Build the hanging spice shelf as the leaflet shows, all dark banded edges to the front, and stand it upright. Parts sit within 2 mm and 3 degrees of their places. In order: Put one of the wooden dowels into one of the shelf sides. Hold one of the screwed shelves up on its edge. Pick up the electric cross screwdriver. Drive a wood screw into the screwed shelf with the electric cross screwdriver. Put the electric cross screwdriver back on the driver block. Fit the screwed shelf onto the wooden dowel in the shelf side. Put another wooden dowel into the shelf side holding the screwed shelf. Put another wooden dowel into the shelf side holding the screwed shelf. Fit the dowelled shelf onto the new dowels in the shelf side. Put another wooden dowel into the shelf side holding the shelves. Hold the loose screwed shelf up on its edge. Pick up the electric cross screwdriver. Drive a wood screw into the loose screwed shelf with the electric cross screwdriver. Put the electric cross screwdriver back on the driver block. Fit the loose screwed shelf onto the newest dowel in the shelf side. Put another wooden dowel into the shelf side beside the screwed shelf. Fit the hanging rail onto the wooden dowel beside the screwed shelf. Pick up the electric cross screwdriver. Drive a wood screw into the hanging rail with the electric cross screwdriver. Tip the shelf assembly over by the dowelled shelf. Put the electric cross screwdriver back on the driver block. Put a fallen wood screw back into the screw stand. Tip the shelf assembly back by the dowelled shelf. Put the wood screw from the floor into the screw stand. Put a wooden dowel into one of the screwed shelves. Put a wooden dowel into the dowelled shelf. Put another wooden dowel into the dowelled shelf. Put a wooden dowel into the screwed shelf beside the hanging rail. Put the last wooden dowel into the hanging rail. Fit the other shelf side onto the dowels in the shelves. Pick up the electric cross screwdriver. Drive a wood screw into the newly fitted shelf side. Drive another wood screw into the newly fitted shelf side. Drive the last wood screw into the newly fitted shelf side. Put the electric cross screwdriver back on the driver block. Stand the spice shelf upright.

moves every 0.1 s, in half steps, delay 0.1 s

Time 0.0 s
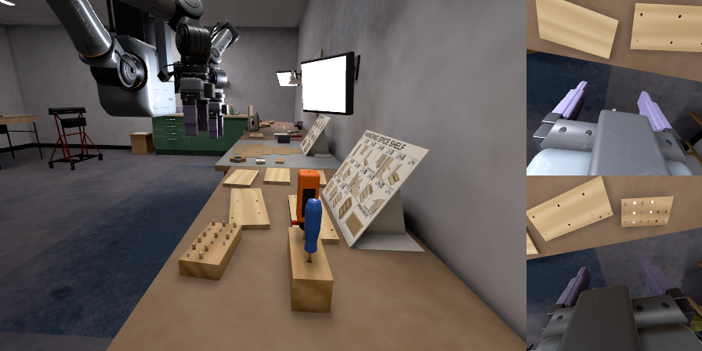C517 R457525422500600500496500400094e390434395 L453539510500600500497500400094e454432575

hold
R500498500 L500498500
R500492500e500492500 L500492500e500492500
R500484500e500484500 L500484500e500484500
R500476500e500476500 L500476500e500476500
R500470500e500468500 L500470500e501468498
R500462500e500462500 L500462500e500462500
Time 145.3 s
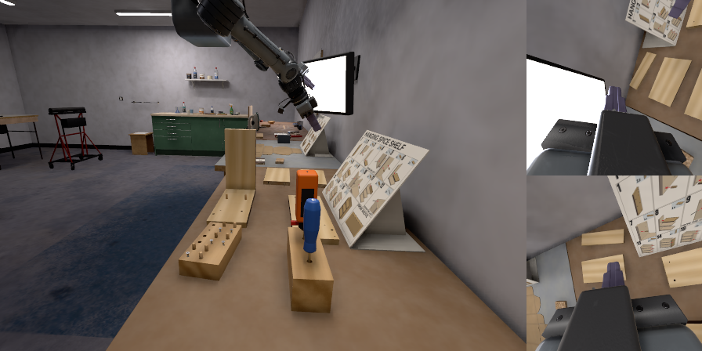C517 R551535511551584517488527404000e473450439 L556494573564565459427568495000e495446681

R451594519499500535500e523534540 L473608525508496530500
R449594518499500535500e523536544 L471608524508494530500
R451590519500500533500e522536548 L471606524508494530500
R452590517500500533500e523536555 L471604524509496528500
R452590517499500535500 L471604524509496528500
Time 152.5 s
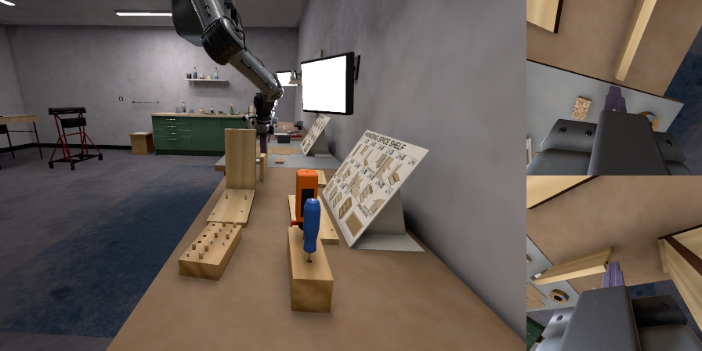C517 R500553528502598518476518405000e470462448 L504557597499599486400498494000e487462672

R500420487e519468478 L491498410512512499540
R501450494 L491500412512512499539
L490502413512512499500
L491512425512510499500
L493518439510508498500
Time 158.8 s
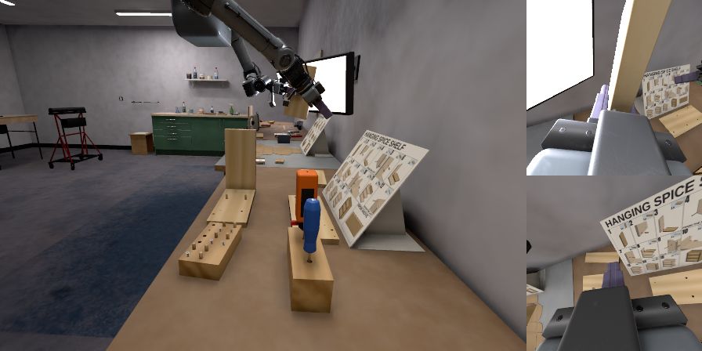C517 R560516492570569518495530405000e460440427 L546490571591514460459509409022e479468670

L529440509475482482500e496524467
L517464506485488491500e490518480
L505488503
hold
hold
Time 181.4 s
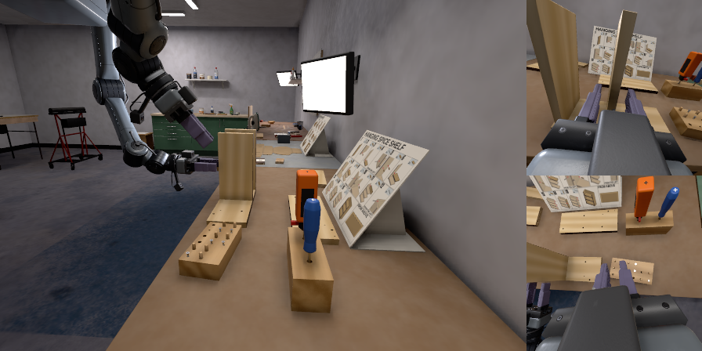C517 R468532395560579508510502401020e462434325 L458557471600503493493506400045e349496511

R486600454499522517500e445574457 L474460517532514513460
R489600457499520517500e445574467 L487460518532514513471
R490598460499520517500e463558489 L498460519532514511500
R494592466499518515500e479548508 L511458523532514511500
R494588471499514513500e486544516 L522458528532514513500
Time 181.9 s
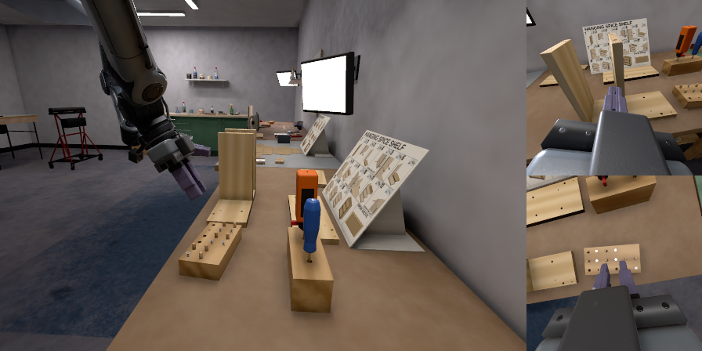C517 R465559383548588496489501401020e451451320 L453546476597518484478534409000e347485534

R494580480500510509500e492538521 L528460529532514513500
R496564489499506506500e496532522 L530460530532514513500
R498534495e499518515 L532458531532514513500
L536458532532514513500
L540458532532514513500
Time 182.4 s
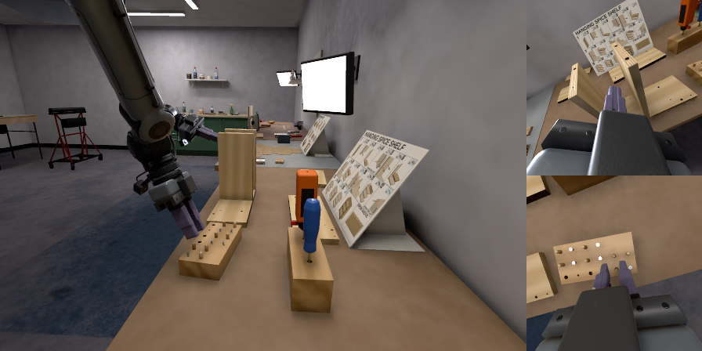C517 R464575379542591492483499402020e450458324 L461534485591536480462556427000e354474550

L546458535530514512500
L556458537532514513500
L565460539532514513500
L574460539530514512500
L582462543530512512500
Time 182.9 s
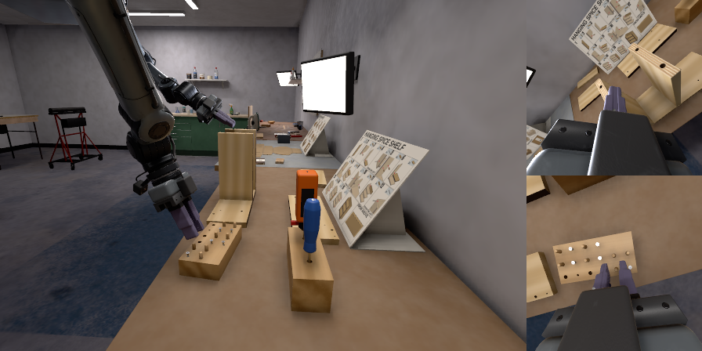C517 R464575379542591492483499401020e450458324 L476523495583552481446569452000e366464560

L585462544530512512500
L575464537525510512500
L540480523514506507500
hold
L496504498
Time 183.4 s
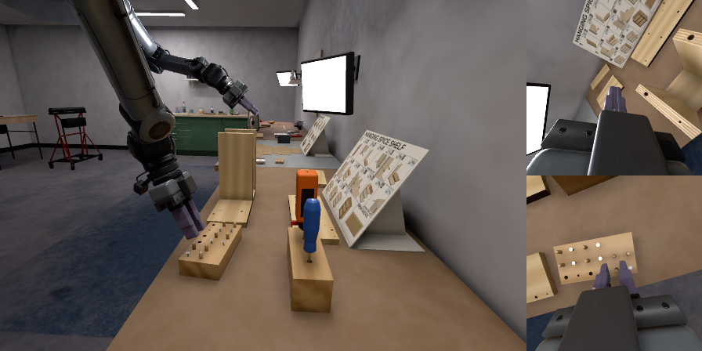C517 R464575379542591492483499401020e450458324 L493515504578562487437573472000e378462561

hold
hold
L500500500
hold
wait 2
Re478512485
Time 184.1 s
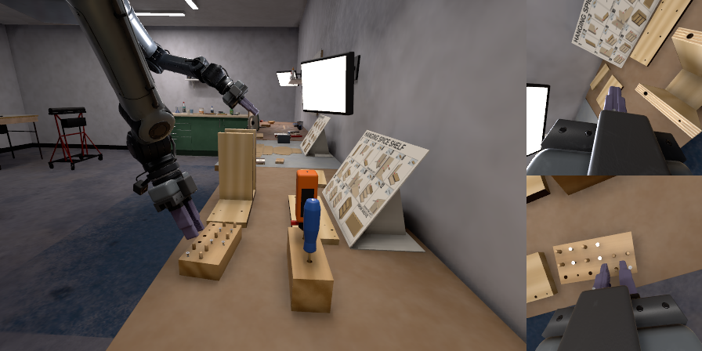C517 R464575379542591492483499401020e450458324 L493515503577562486437573472000e378462561

Re462520473
R498502499500502500500e457522473
Re458520476
Re459518479
Re458518480
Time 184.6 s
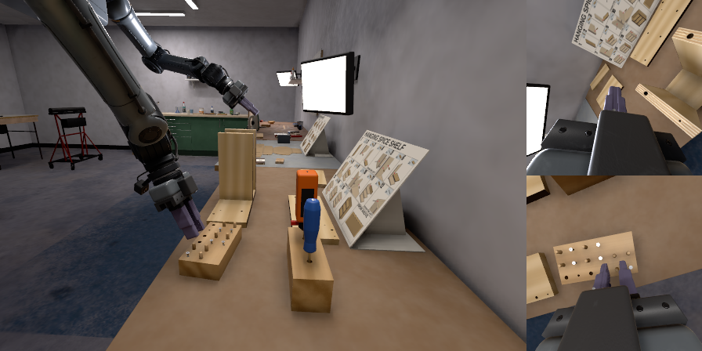C517 R464575379541591492482499402020e439463318 L493515503577562486437573472000e378461561

Re457520482
Re465516486
hold
R500500500
hold
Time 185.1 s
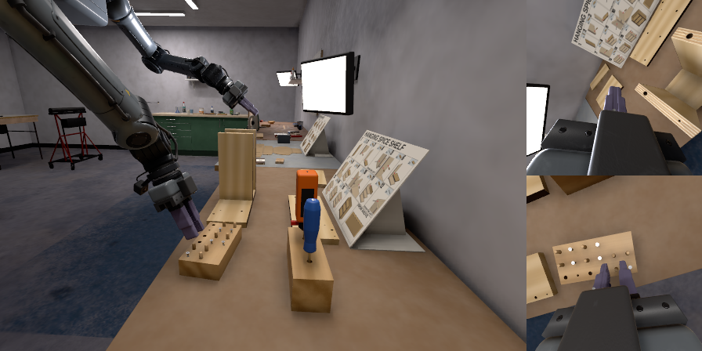C517 R464575379542591492482499402020e432467315 L493515503577562486437573472000e378462561

R500500500
hold
R500506500
R501524498502500501500
R501536498
R501532498
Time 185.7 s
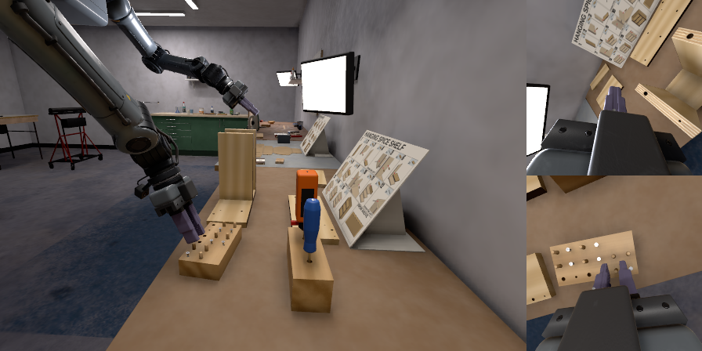C517 R464580378541591492482500402020e432468317 L493515503577562486437573472000e378462561

R501522503
R500512500
hold
hold
R500498500500500500480
hold
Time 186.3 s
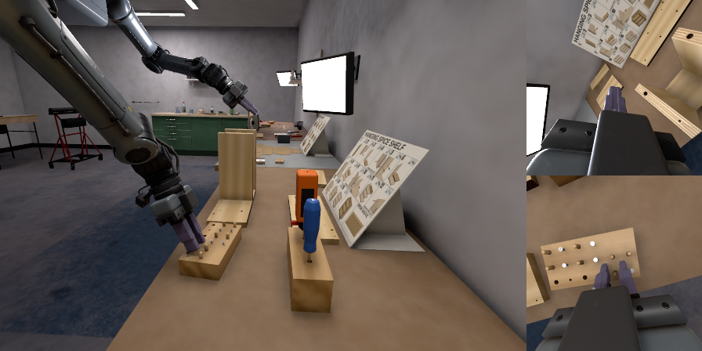C517 R464583378541591493482500402020e432470318 L493515503577562486437573472000e378462561

hold
hold
hold
hold
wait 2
R500480500
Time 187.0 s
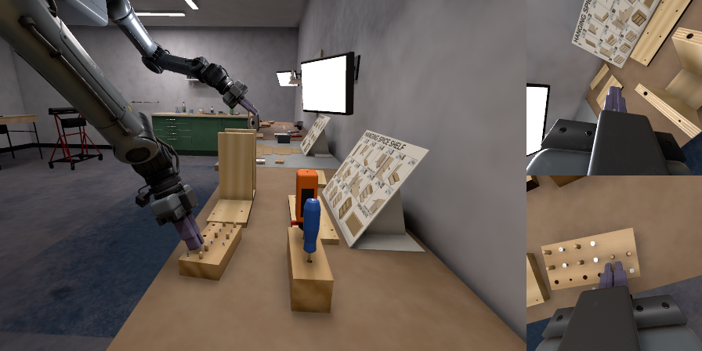C517 R464583378541591492482500402006e432470318 L493515503577562486437573472000e378462561

R502460505
R511452529500498500500
R519456559500496500500
R525464583500496500500
R529474593500496500500e517534552
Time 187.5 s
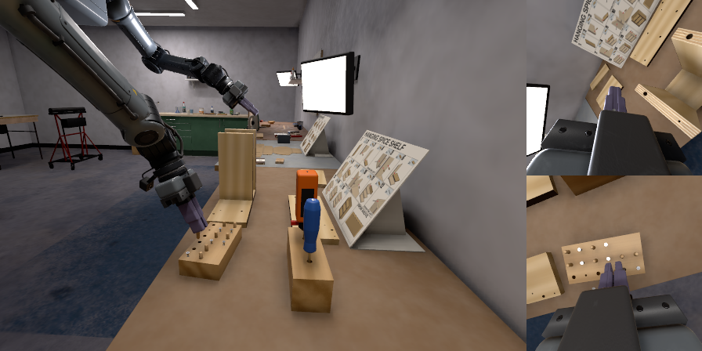C517 R467572387542591493484500401006e433471320 L493515503577562486437573472000e378462561

R531484599500494500500
R533490599500494500500
R531496599500494500500
R531500599500494500500
R533504599500494500500e522524590
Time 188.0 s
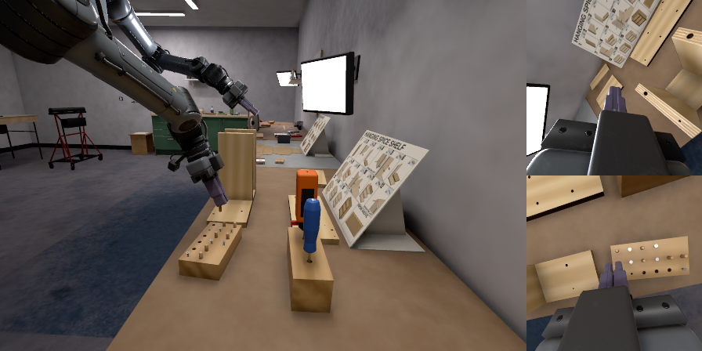C517 R476569414542591496489500401006e436481341 L493515503577562486437573472000e378462561

R531510599501494498500e525516593
R531520594501494498500e520510593
R525530587e515506595
R520544567500496500500e510502582
R514550542e503502563
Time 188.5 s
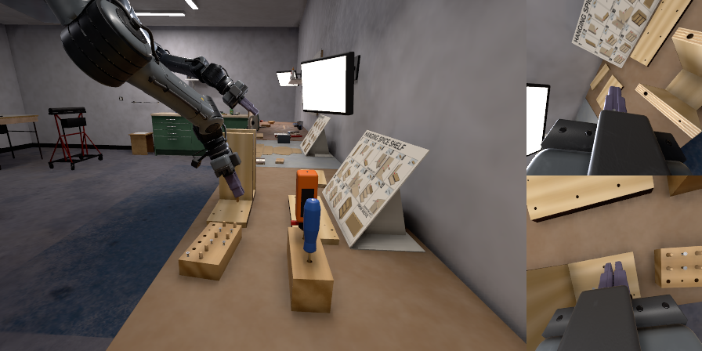C517 R484575440543590498494500400006e442484366 L493515503577562486437573472000e378462561

R506534516e500500533
hold
R501502498
hold
R497500501
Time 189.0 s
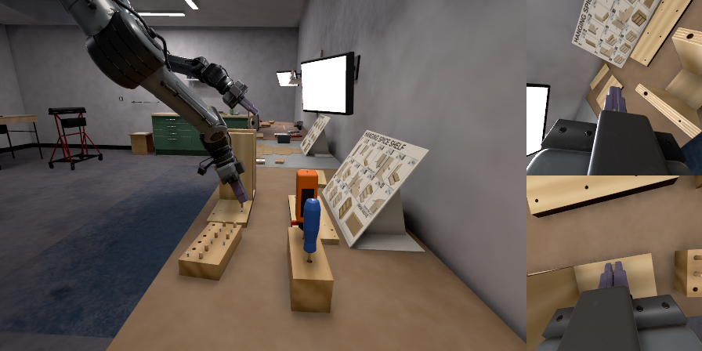C517 R486581443543590498495500400006e442484371 L493515503577562486437573472000e378462561

hold
hold
hold
hold
R501508498
R501514498
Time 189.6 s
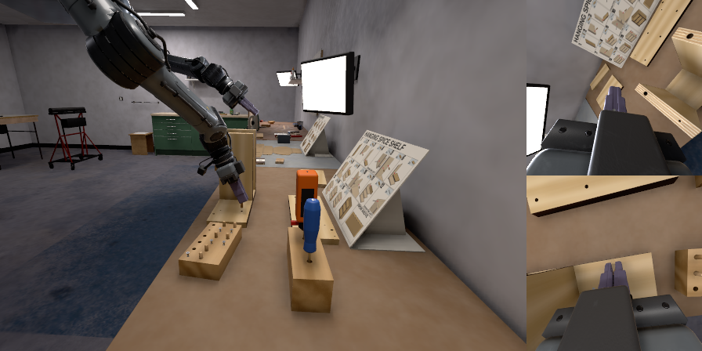C517 R486581443542591498495500400006e441484371 L493515503577562486437573472000e378462561

R500514500
R500512500
R499512502502500501500
R499514502
R500514500
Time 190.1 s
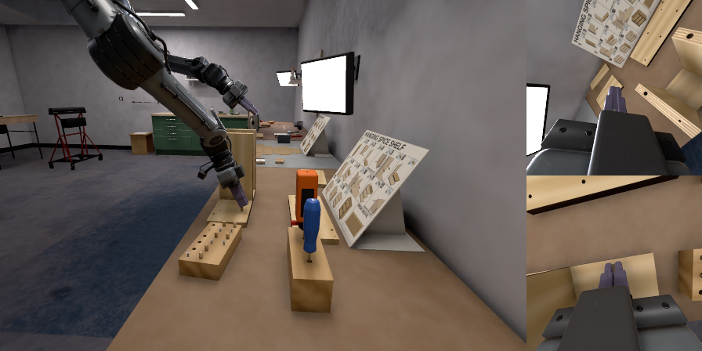C517 R486585443542591498495501400006e441485373 L493515503577562486437573472000e378462561

R500516500
R500522500
R500524500
R500520500
hold
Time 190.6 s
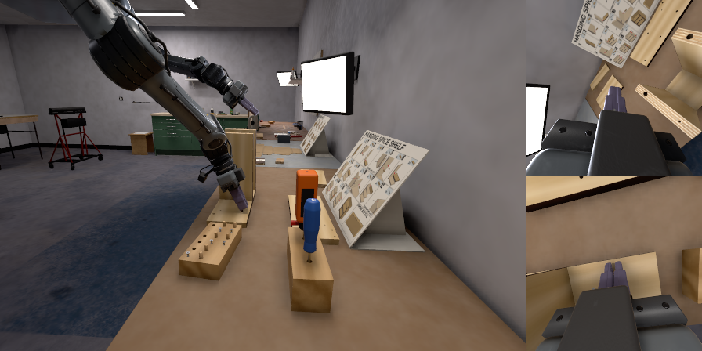C517 R486587443542591498495500400006e440485375 L493515503577562486437573472000e378462560

hold
R500508500 L482500467
R500502500500500500514 L463500432e501516489
R500500500 L455500417e501524483
L460498421
L459502419
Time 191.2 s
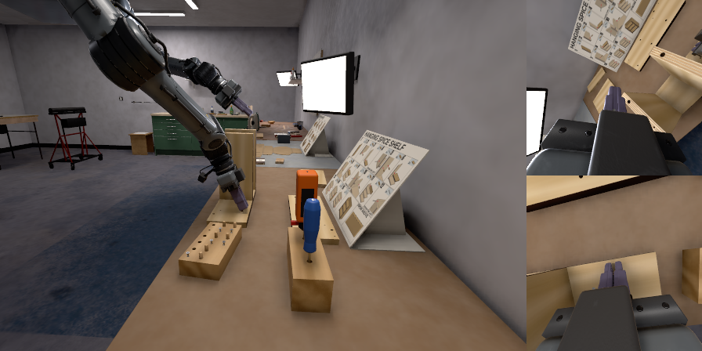C517 R486587443542591498495500400006e440485374 L486515490577562487437573472000e377467557

L461502427
L477500456
L492500485
hold
R500496500
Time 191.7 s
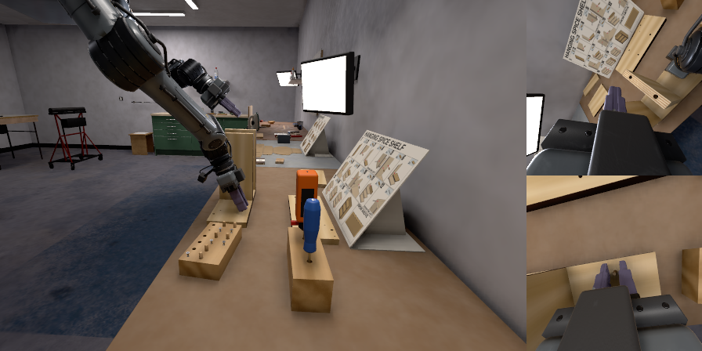C517 R486587443542591498495500400020e440485374 L479515477577562486437573472000e377472553

R501472498
R505446494503498499480e514490460
R516430476507496494500e522480431
R526424459511494492500e525474410
R531424448511492490500
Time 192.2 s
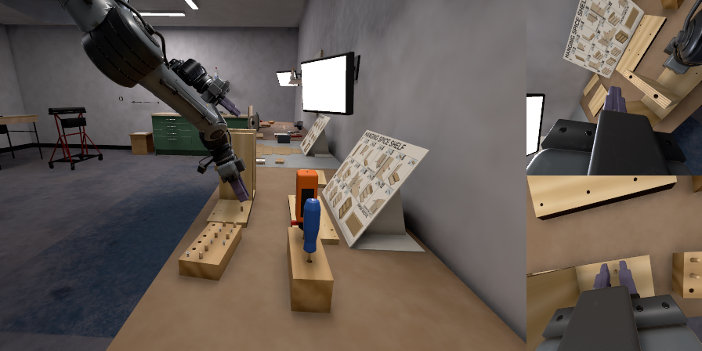C517 R488575440545589502497504400020e444481360 L479515477577562486437573472000e377472553

R534422445513490486500
R534422445515490487500
R533424445515490487500
R534424445515490487500e508442413
R534422445513490486500e503438418
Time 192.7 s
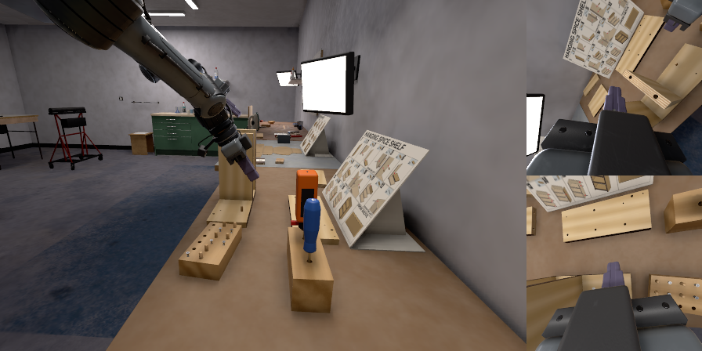C517 R496553425554582518507517402000e448468333 L479515477577562486437573472000e377472553

R534422445513490486500e493440420
R532422446514490489500e486442423
R533422445514490489500e479442426
R533426449515492487500e477446436
R519454469
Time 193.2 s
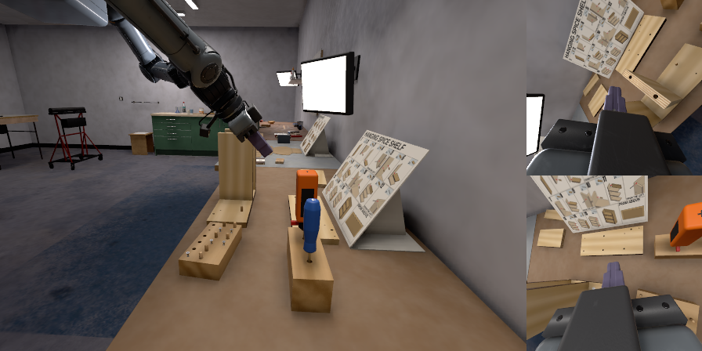C517 R505531410561572533519528406000e443452313 L479515477577562486437573472000e377472553

hold
R501500503501498498500
hold
hold
hold
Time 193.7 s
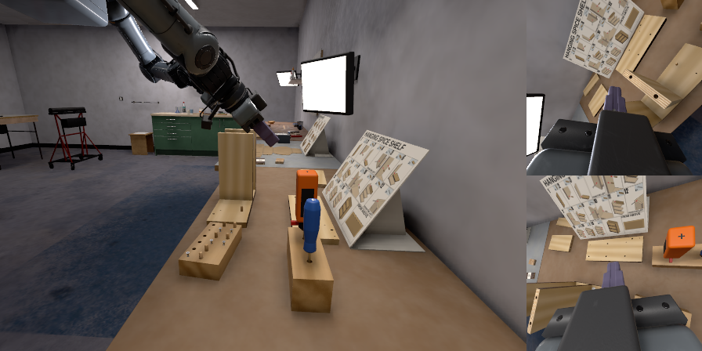C517 R507527407562569536521530407000e443451311 L479515477577562486437573472000e377472553

hold
R500496500e501496503 L500496500e502492501
R499482502e501482503 L500482500e502478501
R500466500e502466501 L502466501e500464500
R500456500e500458500 L500456500e500458500
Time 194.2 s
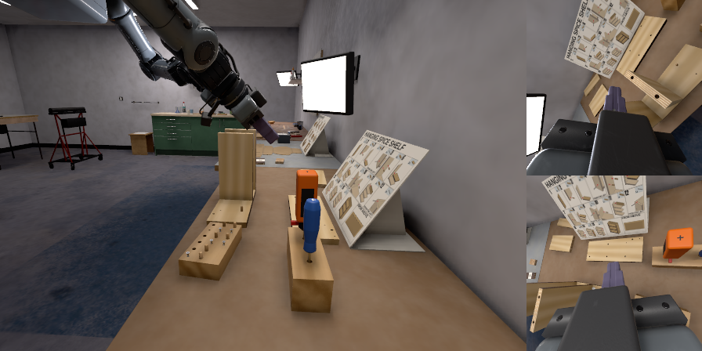C517 R507523408562569536521530407000e443447311 L479511477578562486437573472000e378468553

R500456500e500458500 L500458500e500458500
R500466500e501464503 L500466500e498464499
R500482500 L500482500e498478499
R500496500 Le500494500
hold
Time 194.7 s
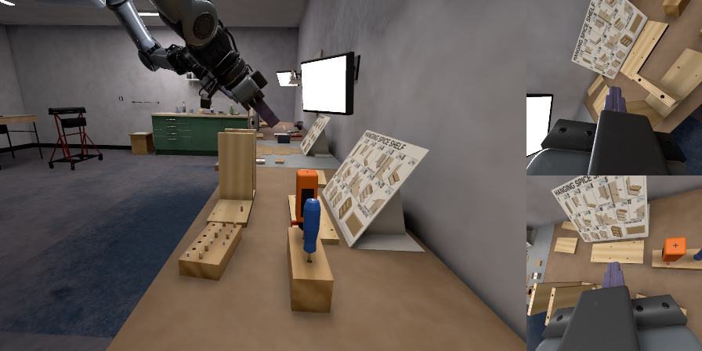C517 R507516408562569536521530407000e443439312 L479504477577562486437572472000e377460553

hold
hold
hold
B502502499
B505507498
B510512497
